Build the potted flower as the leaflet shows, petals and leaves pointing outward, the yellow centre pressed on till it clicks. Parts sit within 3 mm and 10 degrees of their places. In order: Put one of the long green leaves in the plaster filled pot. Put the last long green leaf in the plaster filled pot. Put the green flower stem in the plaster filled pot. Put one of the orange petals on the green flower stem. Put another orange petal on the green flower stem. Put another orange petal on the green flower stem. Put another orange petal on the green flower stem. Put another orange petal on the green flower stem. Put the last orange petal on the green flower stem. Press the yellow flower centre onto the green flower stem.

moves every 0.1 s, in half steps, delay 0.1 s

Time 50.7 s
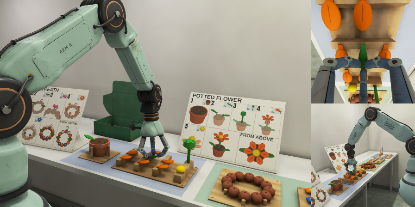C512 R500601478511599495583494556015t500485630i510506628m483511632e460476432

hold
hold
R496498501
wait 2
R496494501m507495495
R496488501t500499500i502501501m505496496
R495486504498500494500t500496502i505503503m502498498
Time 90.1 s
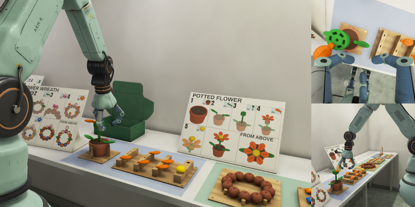C512 R454577486507597523587505452044t500470633i526515633m474515633e435451417

R554544473482408475500
R552548474468408478500
R552548479460410479500
R548550480457424482500
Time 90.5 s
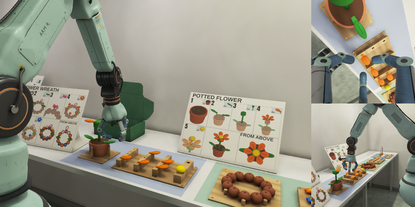C512 R466587480513599508597486521044t500470633i526515633m474515633e440457424

R542550482458440486500
R530540489468460489500
R515528494480476492500
R503514497
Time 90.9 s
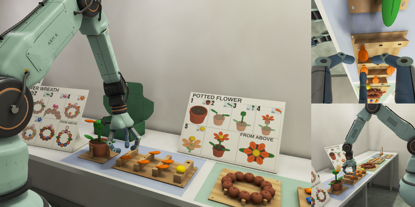C512 R473596477521597490583488555044t500470633i526515633m474515633e443467433

R500504500497498499500
hold
hold
R498510501
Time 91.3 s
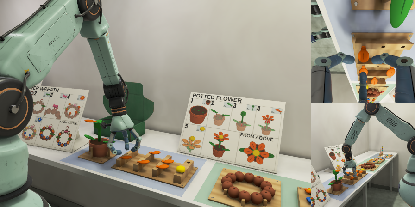C512 R473597477521597489582488556044t500470633i526515633m474515633e443467433

R498520501
R500522500500498500500
R500520500
R500518500
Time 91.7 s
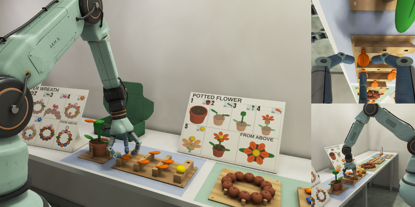C512 R473601477521597489582488557044t500470633i526515633m474515633e443470436

R500514500t500506500i495498500m505497500
hold
R500502500t500506500i495497500
R500502500t500504500i495497500m505497500
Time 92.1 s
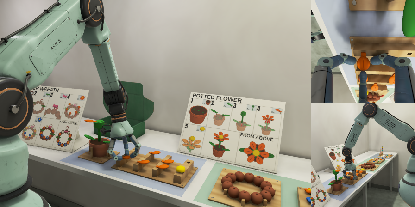C512 R473603477522597489582488557034t500475633i522513633m478513633e444471436

Rt500503500i496497500m505497500
Rt500503500i495497500m501500500
Rt500503500i495497500
Rt500503500i500500499m500500499
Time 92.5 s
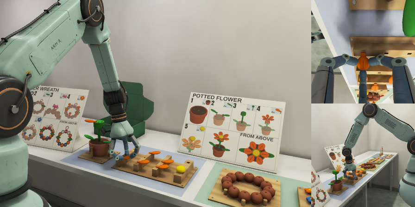C512 R473603477522597489582488557028t500479633i518511633m479512633e444471436

Rt500499499i498499499m502499499
Rt500501498i495497497m507496497
Rt500502498i494496497
Rm507496497
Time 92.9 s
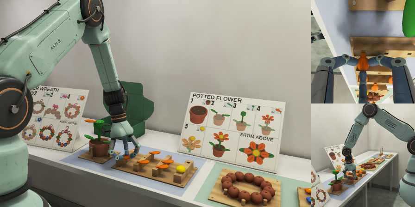C512 R473603477522597489582488557028t500479633i517510633m479512633e444471436

Rt500504498m507496496
Ri493496496m508496495
R500498500501500504500t500505497m509496495
R500494500504500505500i492495495m510495495
R500488500504500505500
R500482500t500504497i493496496m508496496
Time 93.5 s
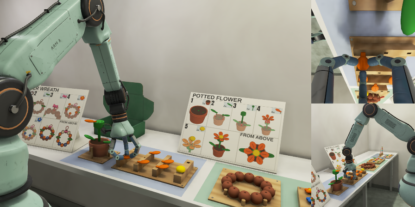C512 R473603477519598491582489556027t500479633i518510633m479512633e444470435

R498480501t500505497i492496496
R498478501t500504497i493496496
R498474501503492503500t500505497
R495470504510480505500i491496494m509496495
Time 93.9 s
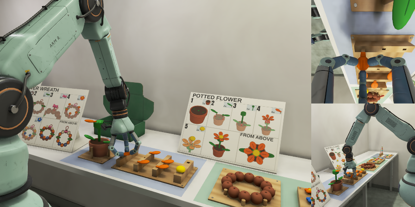C512 R473598477518598492581489557027t500479633i518510633m479511633e443466432

R486456514517462504500t500504497i493497495m508496496
R475440524523442504500t500505497i492496495
R464434535524424502500m509496496
R457434544522412496500t500506497i491495495m510495495
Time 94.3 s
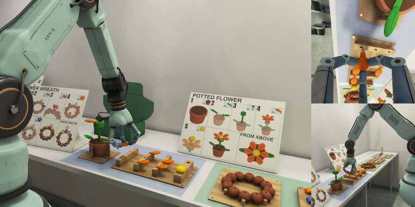C512 R469587482515598512557481580027t500479632i518510633m479511633e440456422

R453438552513406489500t500506496i490495494m510495494
R449442558506404483500
R446446561499404481500
R446450561493406481500
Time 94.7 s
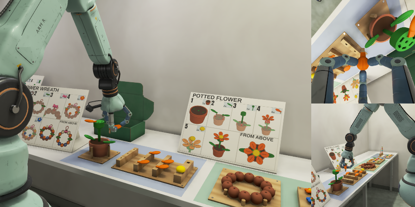C512 R457571495510595529480473594027t500479632i518510633m479511633e434451417

R445456563492406484500
R441464565493410486500
R443480564496422491500
R451496557498436494500
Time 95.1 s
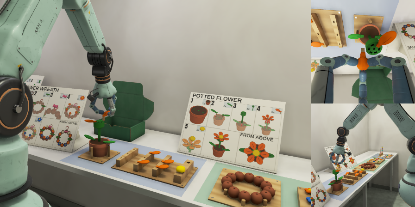C512 R445564508504596528428483567027t500479632i518510633m479511633e431454422

R468512535501456497500
R487520516502474499500
R497512503502488499500t500505497i491496495m509495495
Rt500504498i493497496m507496496
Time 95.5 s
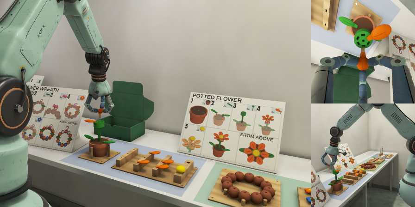C512 R440566515498596528411486543027t500479632i518510633m479511633e430457426

R500502500501500502500
R500502500
hold
hold
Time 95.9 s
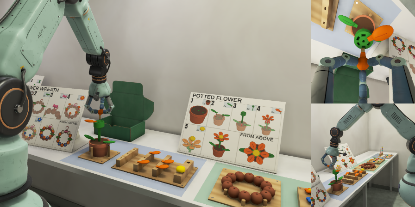C512 R439567515497596528411485542027t500479632i518510633m479511633e431457426

R497502499506498498500
R495504498507496495500
R495506498505498496500
R498506501
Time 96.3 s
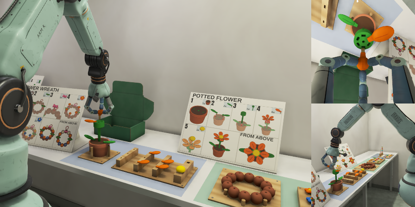C512 R439567514499595531410485540027t500479632i518510633m479511633e430456426

R501508502
R502512499
R502516499
R500516500
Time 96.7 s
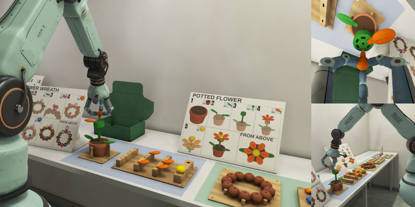C512 R439569515499595532410485540027t500479632i518510633m479511633e430457427

R500516500
R500514500t500503498i495497497m506497497
R500508500t500501499i498499499m502499499
R500504500t500499500i501501500m499501500
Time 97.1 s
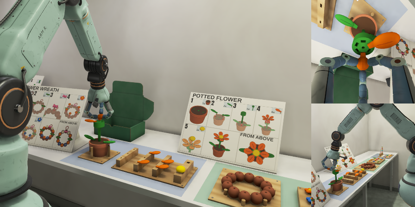C512 R439573515499595532410485541027t500479632i517510633m479511633e430458428

Rt500497500i503502500m497502500
Rt500494500i505503500m495503499
Rt500492500i509505500m494504499
Ri507504500m497502499
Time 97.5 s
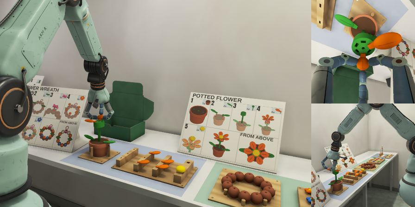C512 R439573515499595532410485541035t500474632i521512632m476513633e430459428

Ri504502500m499501500
R500498500
R500488500
R503480497
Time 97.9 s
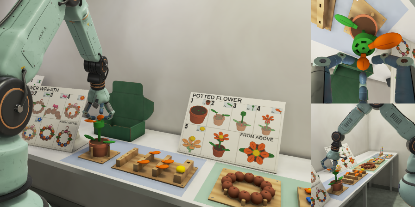C512 R439573515499595532410485541044t500470632i526515633m474515632e430458428

R517480483499508503500
R537484467497518503500
R558496450497536503500
R573510438496554506500
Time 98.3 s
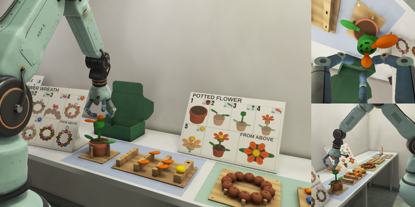C512 R445569509500595531415484550044t500470632i526515633m474515633e432454423

R579522432497572510500
R579526432498588511500
R577530433500594513500
R574532436503594514500
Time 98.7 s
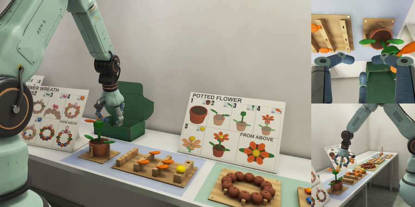C512 R462574494509596527458479588044t500470632i526515633m474515633e438452418

R574536436500598513500
R574538436496598512500
R571544439490596508500
R568550442486594503500
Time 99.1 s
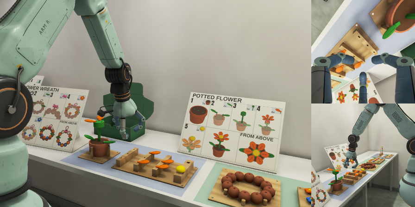C512 R478582479515597517531479593044t500470632i526515633m474515633e445455419

R561554452482582496500
R548554463480568492500
R528544479484548491500
R512530491489528493500
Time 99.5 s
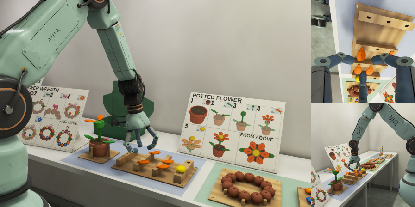C512 R490594469520598495577488563044t500470632i526515633m474515633e451465427

R504516499494512496500
hold
R500500500
hold
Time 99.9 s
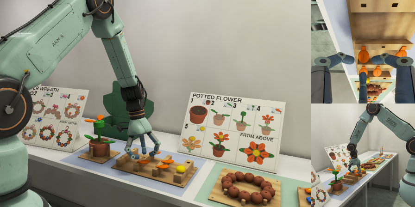C512 R491597468522597489582488556044t500470632i526515633m474515633e452467429

R500502500
R499510503
R499518503
R500522500
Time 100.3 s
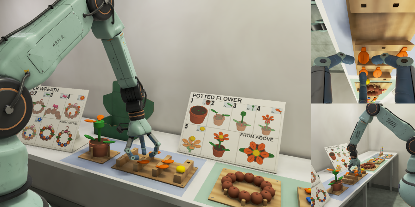C512 R491599468522597489582488556044t500470632i526515633m474515633e452468430

R500520500
R500516500
R500512500t500503500i496498500m504498500
R500508500
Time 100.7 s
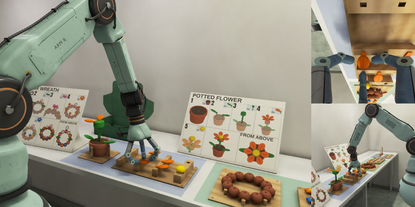C512 R491603468522597489582488556043t500470632i525514632m474515633e453471432

R500504500t500505500i496498500m504498500
Rt500505500i496498500m504498500
Ri496498500m504498500
Rt500503500i496498500m504498500
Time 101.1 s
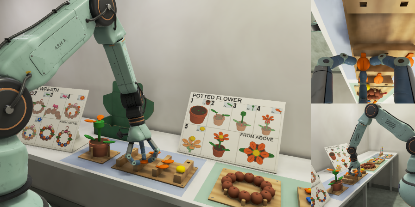C512 R491603468522597489582488556032t500476632i520512633m479512633e453471432

Rt500503501i496498500m500500499
Rt500503500i496497500m499500499
Rt500503500i500499500
Rt500504500i501500500
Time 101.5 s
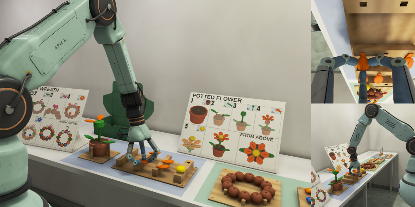C512 R491603468522597489582488556028t500479633i517510633m478512632e453471432

Rt500501499i497498498m504498499
Rt500503498i493496496m508496497
Rt500503497i491495495m509495496
Ri492496496m508497496
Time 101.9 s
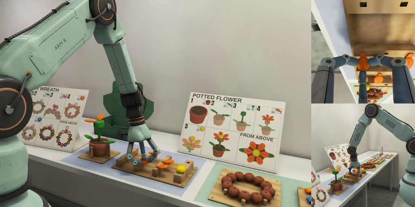C512 R491603468522597489582488556028t500479633i518510632m478512633e453471432

R500498500501500504500
R500494500505500507500
R500488500t500503498
R499482498
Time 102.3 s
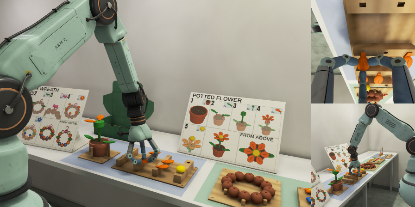C512 R491602468519598491582489556028t500479633i518510633m479512633e454470430

R499480498498500501500
R498478501
R495476504504500500500t500504497i491496495m509497496
R489474506513498500500t500503498i492497496m507498497
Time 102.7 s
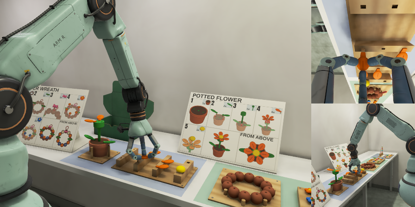C512 R491597468519598492582489556027t500479632i518510633m479512633e452467428

R474462516522498500500
R457448527528498500500m507498496
R440438540530498501500
R428436548527498505500
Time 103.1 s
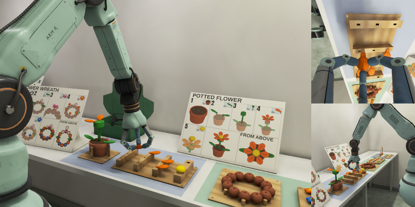C512 R482586475519597512581478554027t500479632i518510633m479512633e445457421

R422438555517498504500
R419438558504500505500t500504497i491496494m509497495
R418442561492502501500t500505497i490496494m510496495
R417446563480502497500
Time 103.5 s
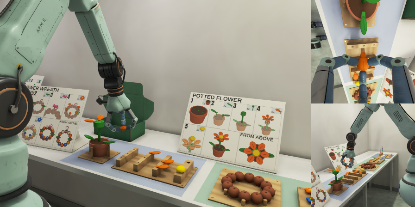C512 R464572488517597516582477553027t500479632i518510633m479512632e435451418

R426460558471502492500
R436472552468504489500
R456488536474504488500
R475502518484502491500
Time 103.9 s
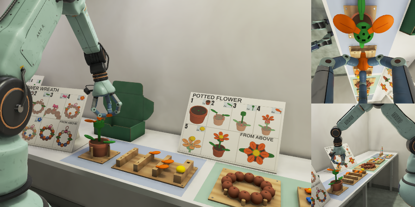C512 R450566499525597494581482555027t500479632i518510633m479512633e428458428

R489506506492500495500t500504498i491496495m509497495
R496502501497500499500t500503498i492497495m508498496
hold
hold
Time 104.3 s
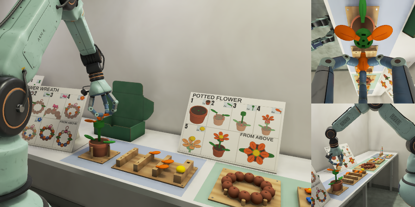C512 R449566499526596491581483555027t500479632i518510633m479512633e427460431

Rt500503499i492497496
hold
R501504502499500498500
R500508504497500497500
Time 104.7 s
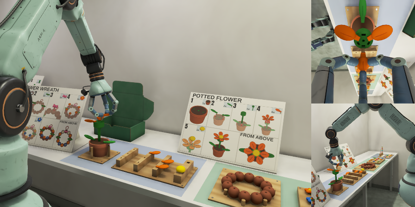C512 R449567499527596491581482555027t500479632i518510633m479512633e427461431

R498508505
R499506503499500498500
R500506500
R500510500
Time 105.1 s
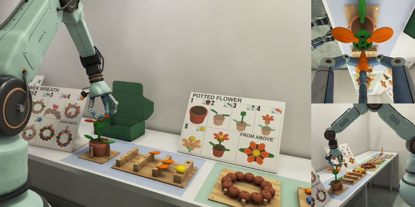C512 R449568500528595490581482556027t500479632i518510633m479512633e426462433

R500514500
R500516500
R500516500
R500516500
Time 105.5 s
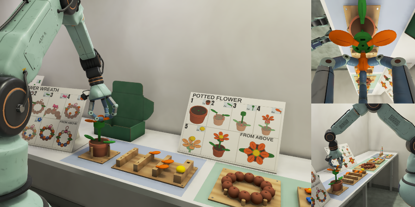C512 R449572500528595490581482556027t500479632i518510633m479512633e427464434

R500510500t500501499i496499498m504499498
R500506500t500500501i499500500m501500500
Rt500498500i502501500m498501500
Rt500495500i504502500m496502500
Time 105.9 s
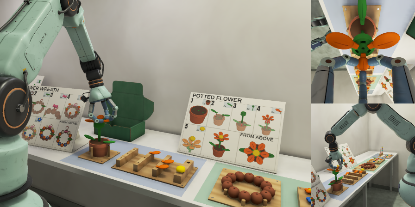C512 R449573500528595490581482556028t500479632i517510633m478512633e427464435

Rt500490501i509505500m493504500
Rt500492500m495503500
Ri505503500m499501500
Rt500499500
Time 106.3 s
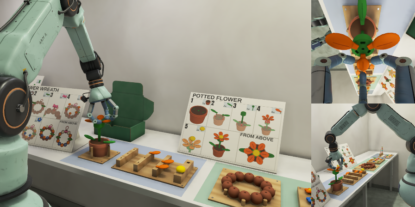C512 R449573500528595490581482556045t500470633i526515633m473515633e427464435

R500496500
R500484500
R510472498503500501500
R534466494510498505500
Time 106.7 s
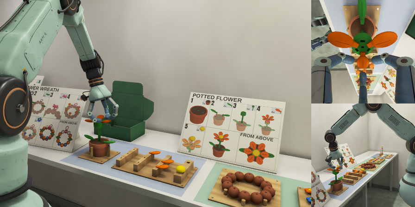C512 R449570500528596491581482556044t500470633i526515633m474515633e427462433

R565476486519498510500
R599502480528496513500
R618528479532496511500
R621546480526496507500
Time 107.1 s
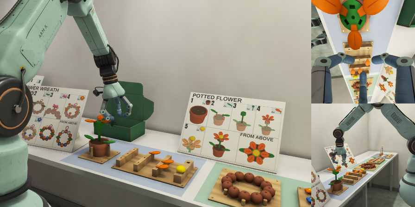C512 R469570496520597510581478554044t500470633i526515633m474515633e437456424

R615558483
R611568484497500497500
R601576486483502494500
R584580490471502496500
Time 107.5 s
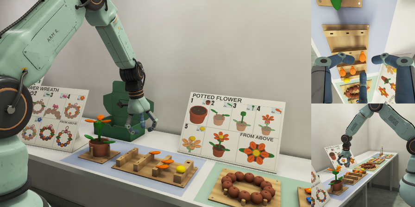C512 R494584492521597509581478554044t500470633i526515633m474515633e450466429

R562572494469502497500
R535556497475502496500
R513534500484502497500
R502514499
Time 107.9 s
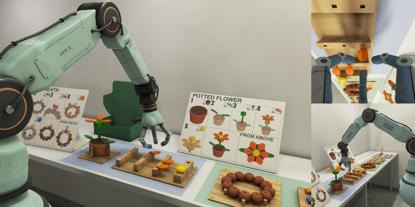C512 R503597490521597490582488556044t500470633i526515633m474515633e456481437

R500504500497500499500
hold
hold
R498510501
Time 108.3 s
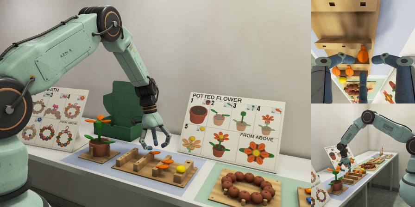C512 R503597490522597489582488556044t500470633i526515633m474515633e456482438

R496518500
R497522499
R500522500
R500518500
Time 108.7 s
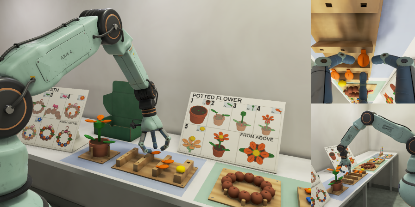C512 R502601490522597489582488556044t500470633i526515633m474515633e457484439

R500512500t500506500i496497500m505497500
R500508500
Rt500506500i496497500
Rt500504500i495498500m505497500
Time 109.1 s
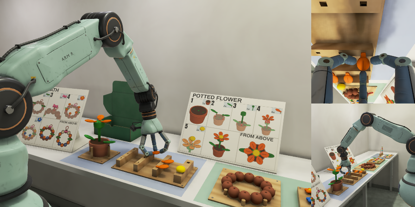C512 R502603490522597489582488556034t500476633i523512633m478512633e457485440

Ri495498500m501500500
Rt500503500i495498500
Rt500503500i496497500
Rt500504500i500499500
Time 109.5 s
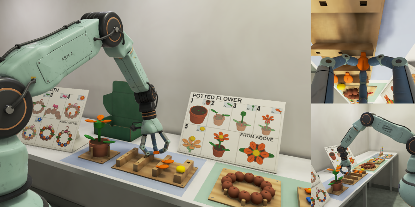C512 R502603490522597489582488556028t500479633i518511633m479512633e457485440

Rt500500499i498498499m503498499
Rt500502497i495497496m506496496
R500502500
Rt500503498i494497497m507496497
Rt500504498m508496496
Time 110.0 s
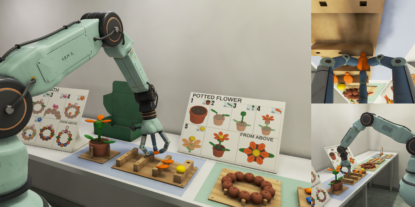C512 R502603490522597489582488556028t500479632i518510632m479512633e457485440

Rt500505498i493496497
R500498500501500504500m509495496
R500494500503500507500t500505497i492496495m510495495
R500488500i492496496m509495496
R500482500i493497496m508496496
